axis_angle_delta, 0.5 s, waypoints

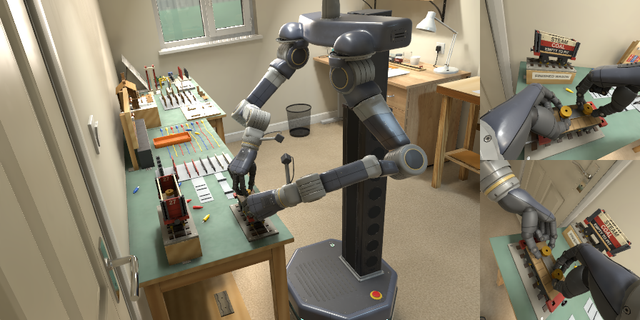R 425 149 96, 0 1 -100, 84 55 0, 16, tips 14 31 124, 24 62 125, 5 62 125, -10 43 56, -22 42 51. L 428 216 81, 2 -78 -63, -100 -1 -2, 9, tips 20 -28 124, 18 -62 124, 6 -43 72, -10 -41 64, -22 -39 58. Base. Camera 692 1175 719, -22 -87 -43, -95 29 -11

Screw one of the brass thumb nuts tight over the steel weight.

right position: 0.1 0.1 0.0; rotation: -0.02 -0.01 -1.00 37.2; gripper: 0.1; thumb: 0.2 1.2 -0.4; index: -0.2 -0.7 -0.2; middle: 0.0 -0.6 -0.2; ring: 0.0 0.1 0.0; little: 0.1 -0.1 0.1
left position: -0.2 0.0 -1.3; rotation: 0.69 0.71 -0.14 1.5; gripper: 1.4; thumb: -0.5 0.2 0.1; index: -0.3 -0.5 0.2; middle: 0.0 0.0 0.0; ring: 0.0 0.0 0.0; little: 0.0 0.0 0.0
base: 0.0 0.0 0.0
